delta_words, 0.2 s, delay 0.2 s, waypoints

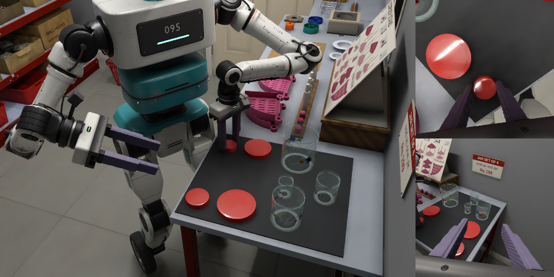R -148 554 640, 90 44 4, 5 0 -100, 71. L 40 785 969, 0 100 -1, -76 -1 -65, 47. Base. Camera 814, -3 62 78, 100 4 0

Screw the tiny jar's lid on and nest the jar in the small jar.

R right 0 tipaway 0 L right 35 up 41 near 60 tipnear 15 ccw 23 tipleft 1 close 10 B499500500
